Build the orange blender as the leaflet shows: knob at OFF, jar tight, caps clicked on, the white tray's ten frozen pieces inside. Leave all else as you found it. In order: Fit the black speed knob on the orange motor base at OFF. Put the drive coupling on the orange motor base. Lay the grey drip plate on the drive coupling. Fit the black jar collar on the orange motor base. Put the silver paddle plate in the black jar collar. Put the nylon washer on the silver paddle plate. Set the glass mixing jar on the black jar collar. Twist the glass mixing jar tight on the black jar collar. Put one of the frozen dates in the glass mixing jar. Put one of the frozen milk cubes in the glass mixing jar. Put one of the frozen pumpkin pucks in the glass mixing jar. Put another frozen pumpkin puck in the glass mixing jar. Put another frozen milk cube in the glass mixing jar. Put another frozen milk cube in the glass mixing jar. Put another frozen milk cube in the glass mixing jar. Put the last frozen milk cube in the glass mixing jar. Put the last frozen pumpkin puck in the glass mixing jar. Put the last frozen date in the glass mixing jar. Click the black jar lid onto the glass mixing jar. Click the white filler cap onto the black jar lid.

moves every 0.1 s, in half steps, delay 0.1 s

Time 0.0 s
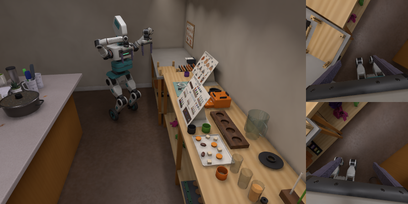C530 R421677790500600500428500431128e347621782 L477671840500600500428500431128e486616913

hold
R500496500 L500496500
R500486500e500486500 L500486500e500486500
R500472500e500470500 L500472500e500470500
R500460500e500460500 L500460500e500460500
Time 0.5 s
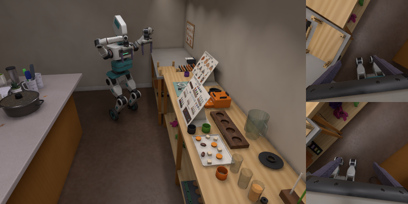C530 R421674790500600500428500431128e347620782 L477669840500600500428500431128e486615913

R500450500e501458503 L500450500e498458499
R500450500e501458503 L500450500e498458499
R500458500e500460500 L500458500e500460500
R500462500e500460500 L500462500e500460500
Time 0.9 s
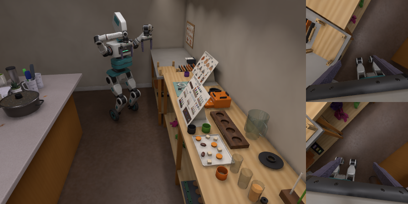C530 R421665790500600500428500431128e347611782 L477659840500600500428500431128e486606913

R500462500e500460500 L500462500e500460500
R500462500e500460500 L500460500e500460500
R500462500e500460500 L500462500e500460500
R500460500e500460500 L500462500e500460500
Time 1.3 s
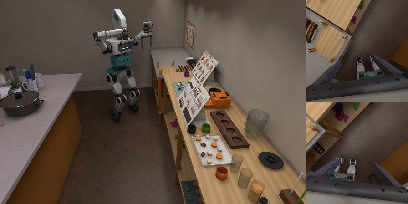C530 R421655790500600500428500431128e347602782 L477649840500600500428500431128e486597913

R500460500e501460498 L500462500e500460500
R500460500e501460498 L500460500e500460500
R500464500e500460500 L500462500e502460501
R500472500e499462497 L500470500e504462501
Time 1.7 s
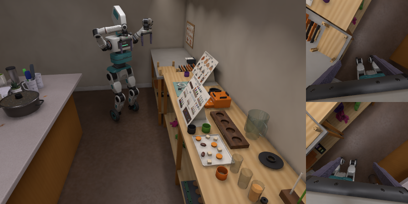C530 R421647790500600500428500431128e347594782 L477641840500600500428500431128e486588913

R500484500e499476497 L500484500e504476501
hold
hold
hold
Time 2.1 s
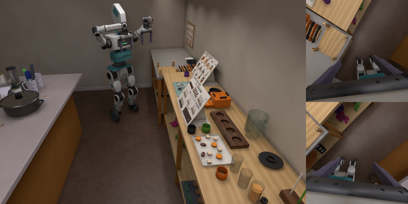C530 R421644790500600500428500431128e347588781 L477638840500600500428500431128e487583913

hold
hold
B502500498
B508500490
B516500479
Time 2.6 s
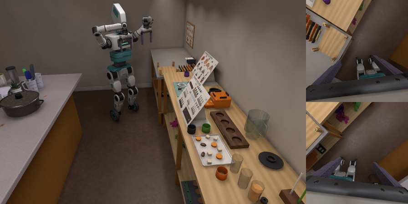C530 R421644789500600500427500431128e347588781 L477638839500600500428500431128e487583913

B524499469
L502500494 B532499459
R499500497 L499500496 B540498450
B546498442
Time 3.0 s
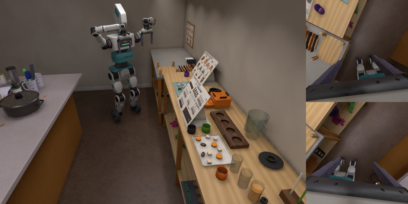C530 R417644777500600500421500439128e344588778 L479637820500600500421500439128e495583896

B551497435
B555496429
B558496425
B560496423
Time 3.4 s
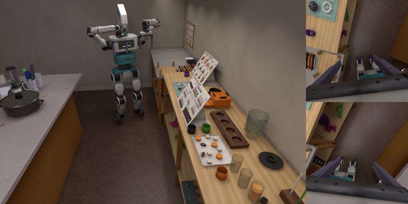C530 R407643753500600500410500457128e335588770 L476638783500600500410500457128e507583856

R498500499 L498500499 B561496422
B560495423
B558495425
B556496428
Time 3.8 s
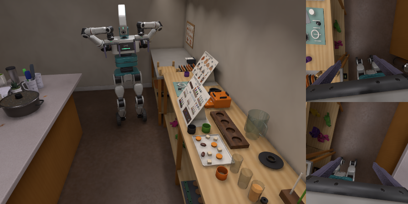C530 R389644729500600500402500479128e324588762 L464638742500600500402500479128e511583806

B552497433
B547498440
B541498447
B535498455
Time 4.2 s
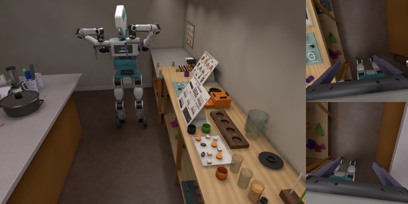C530 R371644713500600500400500499128e312588758 L446638711500600500400500499128e504583762

B527499465
L502498501 B519500476
R504498501 L503498503 B511500486
L505498504
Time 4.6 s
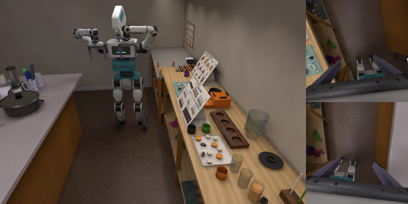C530 R360644707500600500400500509128e306588757 L435638697500600500400500509128e497583740

hold
hold
hold
hold
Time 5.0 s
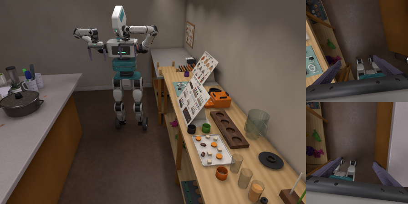C530 R360643707500600500400500509128e306588757 L436637697500600500400500509128e497583738

hold
hold
R481498500500504500500 L511506499500492500500
R460496500500510500500 L523512499500482500492
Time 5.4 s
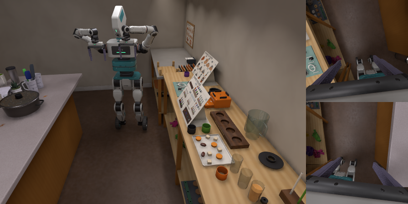C530 R360643707500600500400500509128e306588757 L436638697500600500400500508128e497583738

R437494499500516500500 L540520498500470500500
R421492498500522500500 L557526499500458500483
R410492498500524500500e462516534 L574536499500444500500e556512528
R408492498500522500500e466514535 L587542497500436500479e560516534
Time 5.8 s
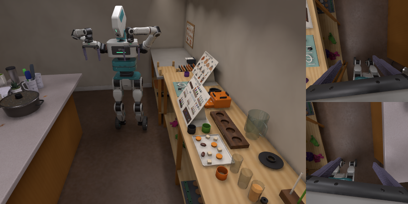C530 R348642706500600500402500521128e299592761 L444642697500600500401500487124e504585741

R408492498499522502500e469516530 L592544496500432500500e567532528
R410492498501524503500e473516525 L592546496500430500492e567544521
R411492497499524502500e478516522 L594548496500430500500e565552521
R415492498499522502500e481514521 L593546498501432498491e562554524
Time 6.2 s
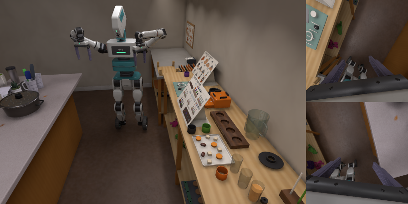C530 R325640706500600500408500540128e292595768 L466653696499600499424499435095e518592747

R433494499500516500500 L593544498503432499500e558560523
R454496498500512500500 L592544496500430500491e553560525
R477498499 L594546496500430500500e547558530
L594546496501430498495e541558530
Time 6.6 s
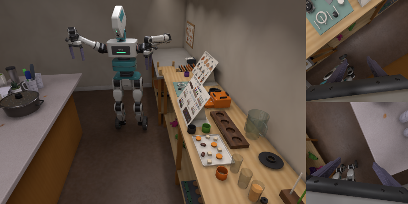C530 R312639705501600500413501550128e288598772 L484662695499600500462500408077e532605753

L594546496501430498500
L592546496501430498500
L592544496500432500500e527554528
L592544496501432498495
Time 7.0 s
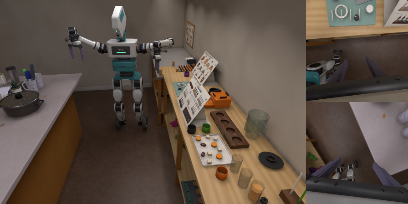C530 R312639705500600500413501550128e288598772 L504672695499600500514500401072e540617760

L594546496501430498500
L592546496499430497497
L591546498499432497500
L591544498500432500497
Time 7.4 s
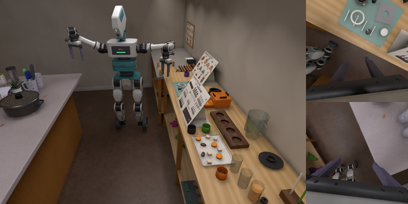C530 R312639705500600500413501550128e288598772 L527683694500600500568500426064e544627765

L592544496500430500500
L592546496499430497497
L592546496499432497500
L589542497501436498500
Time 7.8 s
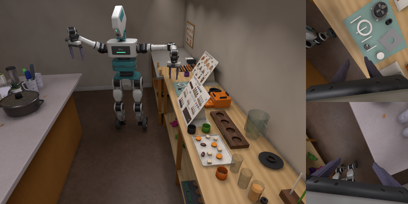C530 R312639705500600500413501550128e288598772 L548693693500600500596500471058e545631768

L575538497501444498500
L558534496499454497500e499510489
L535536496498472499500
L515538499
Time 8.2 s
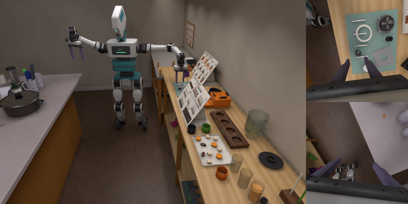C530 R312639705500600500413501550128e288598772 L563702693500600500599500511058e545633766

L503524497
hold
hold
hold
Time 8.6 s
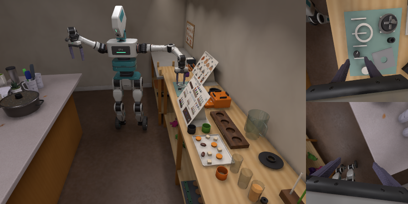C530 R312639705500600500413500550128e288598772 L564706693500600500599500512058e544634765

L500500500
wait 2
L501504503494500498500
L500506506488500498500
L499510508480500498500
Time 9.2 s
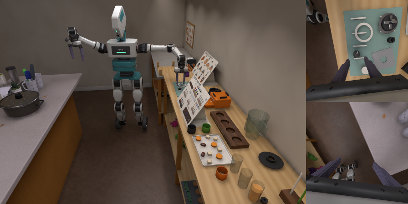C530 R312639705500600500413500550128e288598772 L564707693501600497599500512058e545634767

L497512510476500496500
L498508508478498497500
L498510506484500499500
L499528502
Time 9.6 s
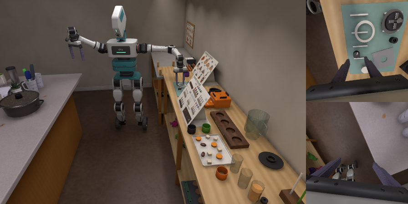C530 R312639705500600500413500550128e288598772 L563709695503598481599500513058e547641780

L500548500
L500554500
L500550500
L500536500
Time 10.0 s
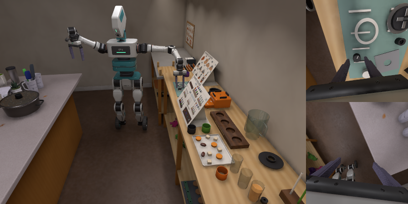C530 R312639705500600500413500550128e288598772 L563718695503598480599500512058e547642782

L500520500500500500460
L500510500500500500460
L500504500500500500460
hold
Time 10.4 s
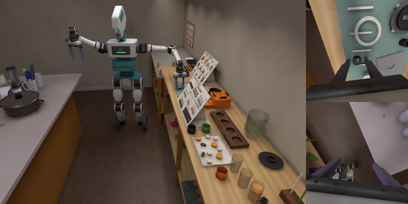C530 R312639705500600500413500550128e288598772 L563723695503598479599500512058e547642781

L500500500
L500500500500500500462
hold
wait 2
L499478502
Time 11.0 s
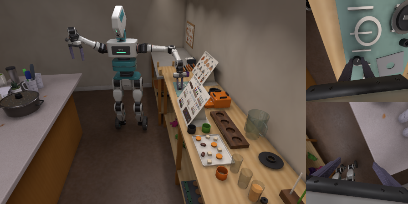C530 R312639705500600500413500550128e288598772 L563723695503598479599500512032e547642781

L497456501500502500500
L490444497500516500500
L478442495500534500500
L468436494500552500500
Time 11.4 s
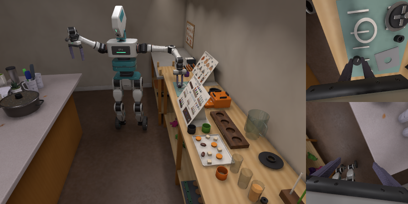C530 R312639705500600500413500550128e288598772 L562715695502598479600500507032e547642782

L460428493500564500500
L456424492500570500500
L454422492502572501500
L454422492502574501500
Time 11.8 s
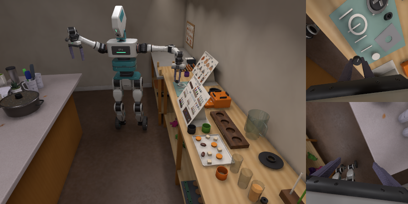C530 R312639705500600500413500550128e288598772 L553697693491598481590499456032e547641781

L456422494500574500500
L458422495500574500500
L458422495500574500500
L458424495500574500500
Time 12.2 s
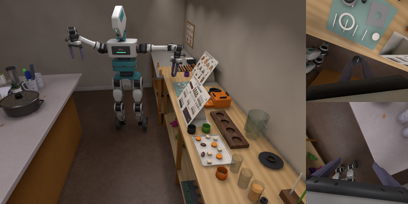C530 R312639705500600500413500550128e288598772 L545682692483598487558499419032e546636773

L457424497500574500500e483454448
L458422495501572498500
L459422495501572498500
L461428496502570501500e469442454
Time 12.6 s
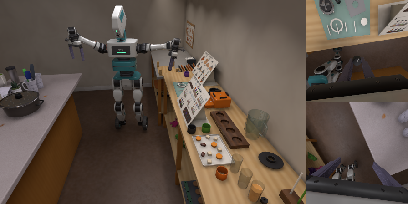C530 R312639705500600500413500550128e288598772 L534663691479598499499499400032e543626762

L464434495502566501500e464424467
L470440497500556500500e462420480
L475448498498546499500e464430486
L484462499498534499500e471448491
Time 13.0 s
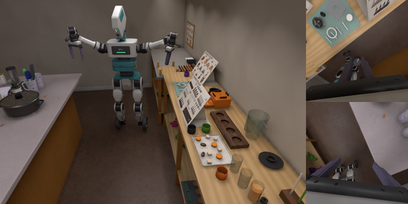C530 R312639705500600500413500550128e288598772 L527649690481598510455500411032e535611754

L490476499500524500500e478466491
L494488498e487484494
L498498499500504500500
hold
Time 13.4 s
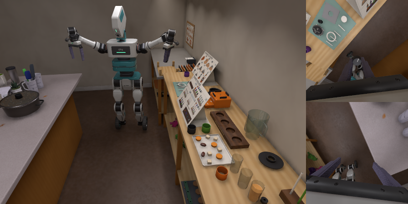C530 R312639705500600500413500550128e288598772 L525644690483598512442500419032e530603752

hold
hold
B503500501
B509500502
L501500498 B517500504
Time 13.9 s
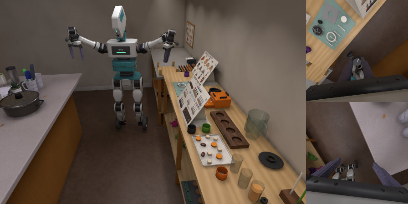C530 R312639705500600500413501550128e288598772 L525644690483598512441499419032e530603752

B525500506
B532500508
B538500510
B545501512
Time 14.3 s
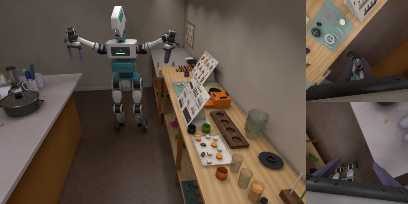C530 R313639693500600499412501548128e288598759 L526644682483598511443499418032e530603744

B551501513
B556501514
B560501515
B563501516
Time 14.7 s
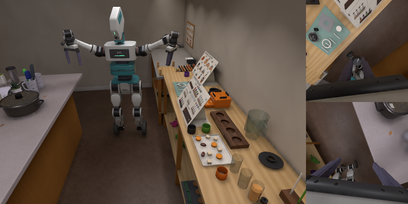C530 R316639668500600500411500545128e288598733 L529644664482598511446499416032e531603727

B566501517
B569501518
B570501518
B570501518
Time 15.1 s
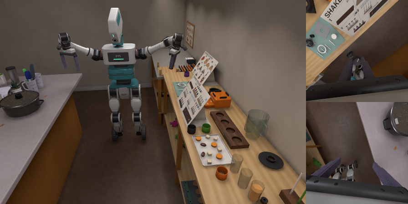C530 R321639634500600500408501540128e290598697 L534644642482598510451499413032e533603704

B570501518
B569501517
B567501517
B564501516
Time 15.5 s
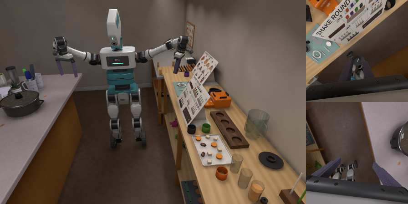C530 R329639598500600500406500535128e295598660 L541644618481598509456500410032e536603680

B560501516
B556501514
B551501513
B546500512
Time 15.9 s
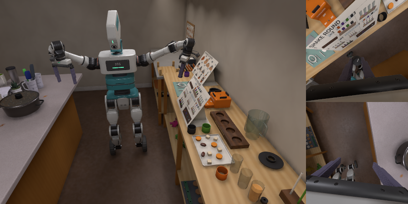C530 R336639571500600500405500531128e300598628 L547644599481598508459500409032e541603659

B539500510
B533500508
B526500506
B518500505
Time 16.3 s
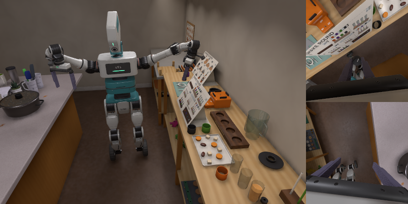C530 R342639549500600500404500528128e304598607 L553644585481598508462500407032e544603646

B510500503
B504500502
B506500508
B515501520
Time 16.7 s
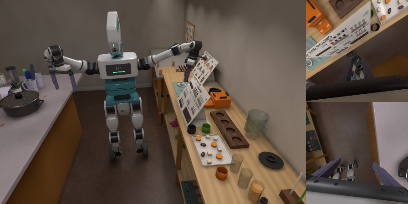C530 R345639541500600500404500527128e306598600 L555644580480598507464500407032e545603642

B525501533
R504502493501500503500 L506504496 B534501544
B541502554
R503500499 B548503562
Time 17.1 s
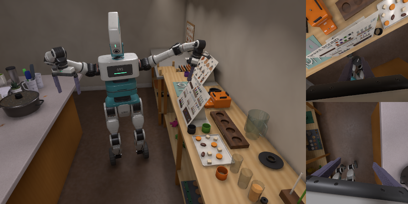C530 R359639526500600500402500518128e314598581 L564644584480598505472499404032e548603644

L502502501 B552503568
R505500497 B555503573
B557504576
B557504576
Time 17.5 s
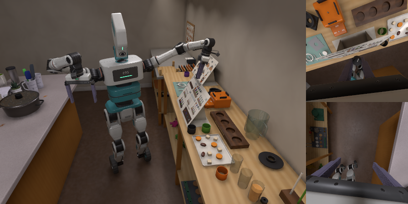C530 R394639495500600500400500497128e339598540 L583644594479598501493500400032e555603650

B556504574
L499500502 B553504570
B548503564
B542502555
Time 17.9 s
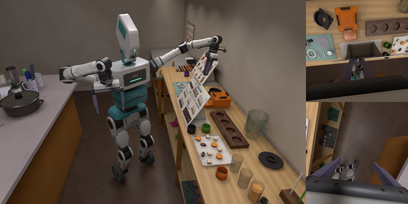C530 R439639471499600500403500475128e376598502 L601644610480598496515499401032e561604658

B535502546
R496500501 L498498499 B526501536
B517500524
L498498499 B508500511
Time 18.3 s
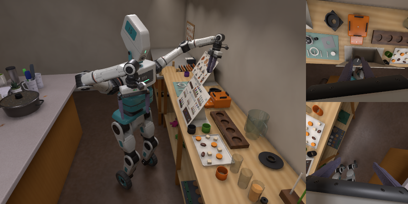C530 R471639461499600500408499461128e404598482 L611644622480598493530500405032e564603664

R494498500 L497498497
B500500501
B502500502
B504500504
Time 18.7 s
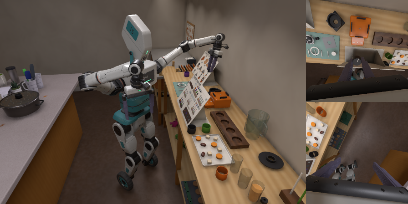C530 R474639460500600500409500459128e407598480 L611644623481598493532500405032e564603664

B505500505
B505500507
B505500507
B506500508
